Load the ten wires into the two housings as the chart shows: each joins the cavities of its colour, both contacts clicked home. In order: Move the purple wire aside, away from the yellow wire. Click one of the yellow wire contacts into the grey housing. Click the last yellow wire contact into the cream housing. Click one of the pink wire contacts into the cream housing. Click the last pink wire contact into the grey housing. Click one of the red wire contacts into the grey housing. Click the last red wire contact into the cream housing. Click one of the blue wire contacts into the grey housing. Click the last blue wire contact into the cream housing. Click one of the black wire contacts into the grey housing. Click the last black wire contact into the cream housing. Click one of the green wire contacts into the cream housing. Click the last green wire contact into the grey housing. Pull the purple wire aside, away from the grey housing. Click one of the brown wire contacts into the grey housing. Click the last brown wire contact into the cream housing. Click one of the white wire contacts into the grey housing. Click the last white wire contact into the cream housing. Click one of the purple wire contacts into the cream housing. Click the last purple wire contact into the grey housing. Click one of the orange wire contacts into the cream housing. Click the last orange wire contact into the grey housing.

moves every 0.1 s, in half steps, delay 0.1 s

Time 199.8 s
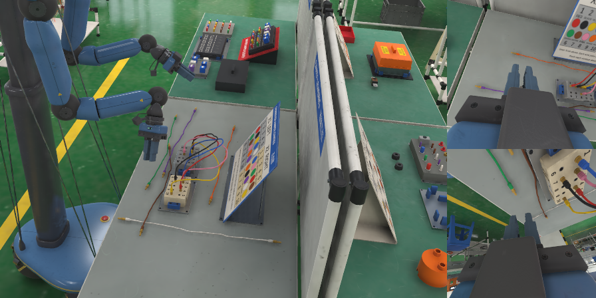C534 R446771622489585448591488460015e376719628 L480736729581558491489500401012e354717731

R495556503484482525500
R498560502487486520500
R500556502493490513500
R500534500497494505500
hold
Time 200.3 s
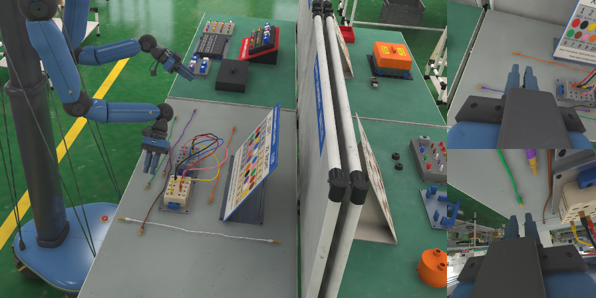C534 R445785622482576438596500472015e384718632 L480736729581558491489500401012e354717731

hold
hold
R498522491500496500500
R498542483500492500500
R497538485
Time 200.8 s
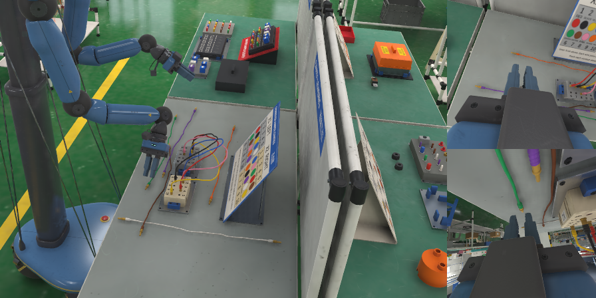C534 R445790620484576438597500475015e384718632 L480736729581558491489500401012e354717731

R499526494
R500518500
R500512502
R500506502
hold
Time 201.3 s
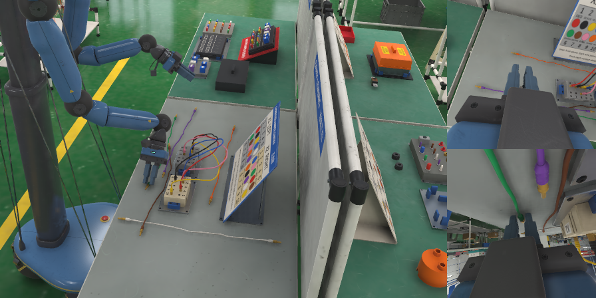C534 R445794620485576437597499476015e385718632 L480736729581558491489500401012e354717731

R500506500502500500485
hold
hold
hold
hold
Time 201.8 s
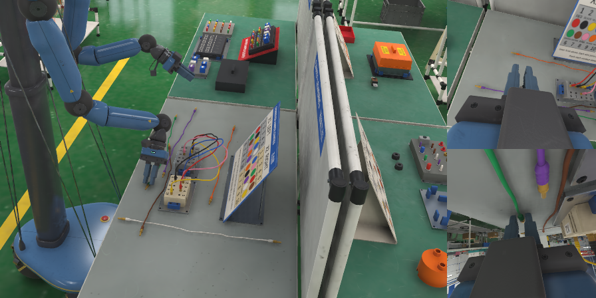C534 R445794620484576437597500476010e385718632 L480736729581558491489500401012e354717731

hold
hold
hold
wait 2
R502486500506500491500 L500504502507506506504
R502468498512500482500 L495508505513512513500
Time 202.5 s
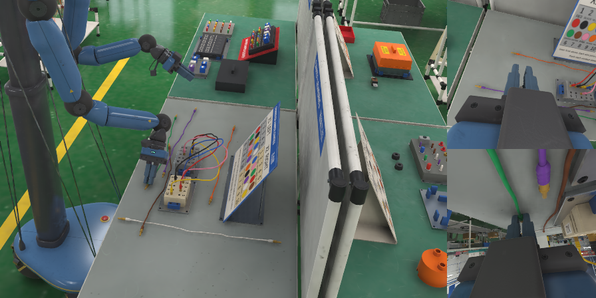C534 R445794620485577438597499476009e383718631 L480736729581558491489501401012e354717731

R501454496517504477500 L492508508519514517500
R503450497519506471500 L490510510522518519500
R508454493519508469500 L487512511524520522500
R512462492519510469500 L487514513523520524500
R516466491521512472500 L491516512523518524500
